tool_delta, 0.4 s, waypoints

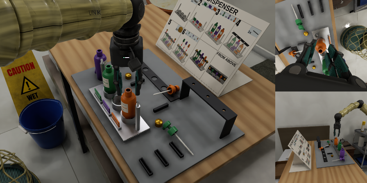R -28 469 520, 1 100 0, -100 1 0, 38. Camera 653, 0 69 73, 100 0 0

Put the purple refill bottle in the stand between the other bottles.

R448527492500500553505
